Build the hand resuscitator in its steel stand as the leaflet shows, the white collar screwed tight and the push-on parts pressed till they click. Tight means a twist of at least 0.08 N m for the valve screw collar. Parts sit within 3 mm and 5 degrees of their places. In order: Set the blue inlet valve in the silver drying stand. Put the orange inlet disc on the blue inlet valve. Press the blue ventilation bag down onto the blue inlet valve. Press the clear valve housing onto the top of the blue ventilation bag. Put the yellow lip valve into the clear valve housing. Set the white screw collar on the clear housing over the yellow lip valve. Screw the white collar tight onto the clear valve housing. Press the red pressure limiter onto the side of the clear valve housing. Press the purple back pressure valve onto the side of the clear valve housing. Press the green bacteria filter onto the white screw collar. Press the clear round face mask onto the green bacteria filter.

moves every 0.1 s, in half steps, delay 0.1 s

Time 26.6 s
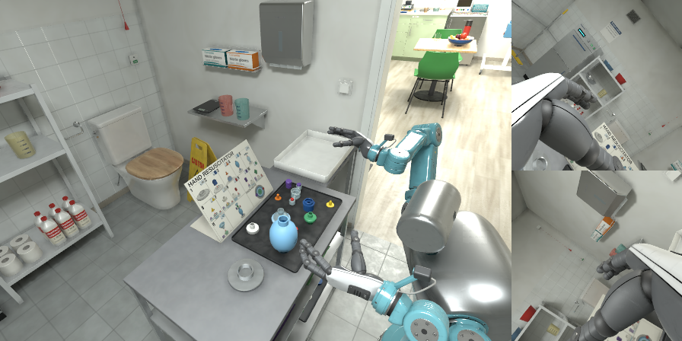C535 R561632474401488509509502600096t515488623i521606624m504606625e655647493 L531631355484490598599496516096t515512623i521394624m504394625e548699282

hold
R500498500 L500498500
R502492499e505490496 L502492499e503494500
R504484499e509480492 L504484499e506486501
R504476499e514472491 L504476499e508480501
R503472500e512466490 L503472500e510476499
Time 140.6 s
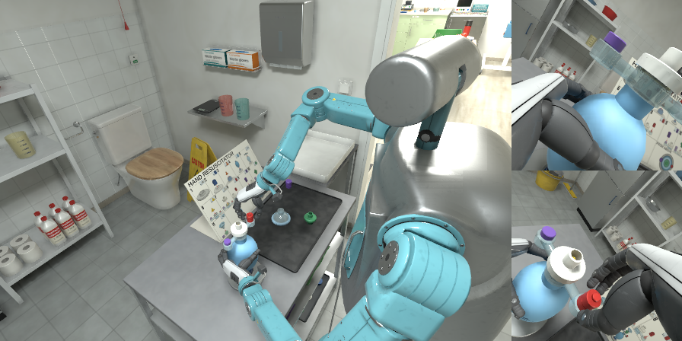C535 R482674423500600498402501517033t515523624i524571626m507571625e544601478 L472702410520518596598500480096t516513623i521403625m505399625e519668302

R505480512500504500500t500493500i500506500m500506500
R511468528500508500500
R521482558500516500500e539482534
R531508587500522500500e553500540
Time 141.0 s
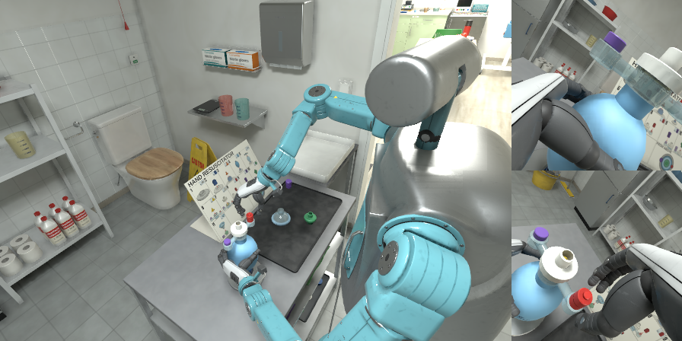C535 R483670426500600498402501520043t515518624i524576626m507576625e547599480 L472702410520518596598500480096t516513623i521403625m505399625e519668302

R537530601501524498500e561514542
R539540599501524498500e561516539
R537542598500524500500
R537544598500524500500
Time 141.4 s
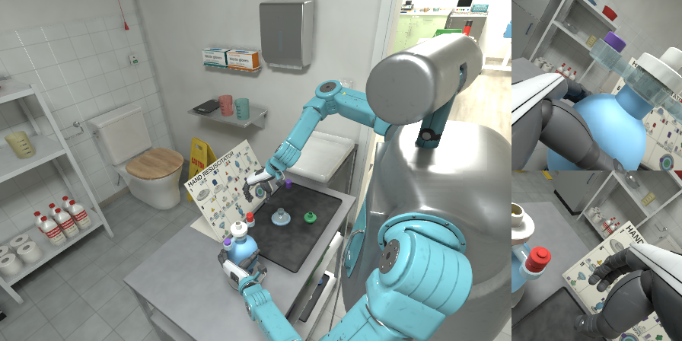C535 R490675446500600498407501537046t515516624i524577626m507577625e559600489 L472702410520518596598500480096t516513623i521403625m505399625e519667302

R537542598501526498500 L500500500
R537544598501524498500e552514519
R535542597502524501500e554510517
R535542597502524501500e549512513
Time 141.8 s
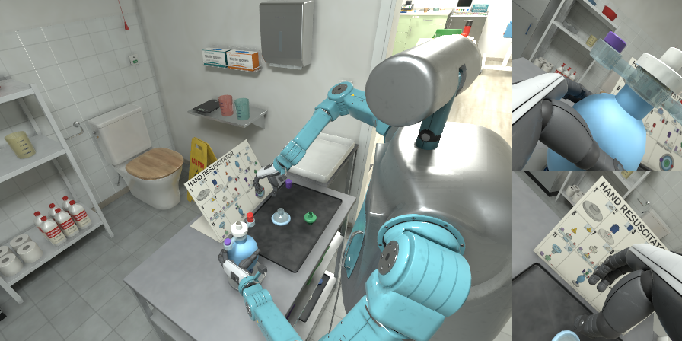C535 R499685469500600499416501555046t515516624i524577626m507577625e575605495 L472702410520518596598500480096t516513623i521403625m505399625e520667302

R535544597500524500500e542514510
R537544598501524498500e540512508
R537542598501524498500e530512505
R535542597502524501500 Lt499467505i499526501
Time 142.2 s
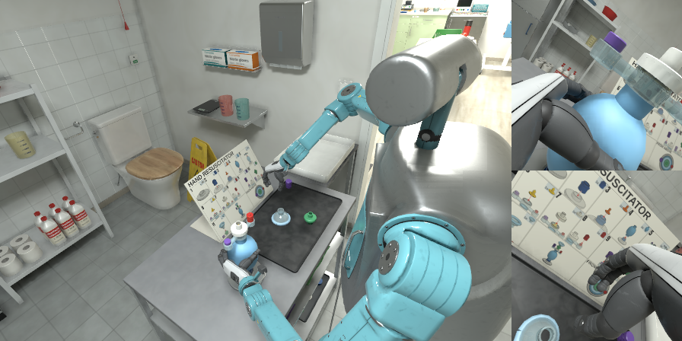C535 R507694490500600499427501569046t515516624i524577626m507577625e584607497 L472702410520518596598500480096t516513623i521403625m505399625e520667302

R535542597502524501500
R537542598500524500500
R537542598500524500500
R535542597503524500500e497514497
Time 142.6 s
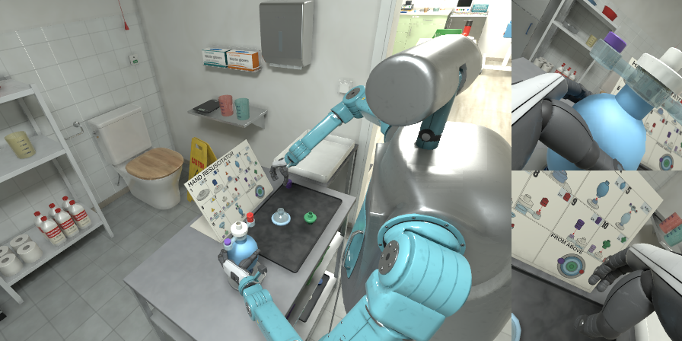C535 R515703511500600499441501581046t515516624i524577626m507577625e588611497 L472702410520518596598500480096t515513623i521403625m505399625e520667302

R534544595503524500500e485516495
R532544594500524500500
R533546587500522500500
R528548575502520501500
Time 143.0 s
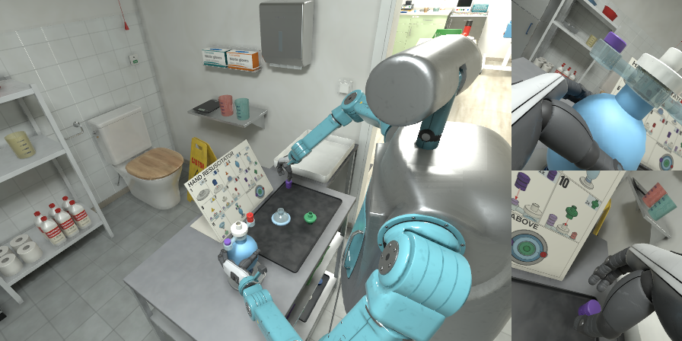C535 R522713532500600499456501590046t515516624i524577626m507577625e584616496 L472702410520518596598500480096t515513623i521403625m505399625e520667302

R519548551503514500500
R509542529
R502524513500502500500
R502508504500502500500
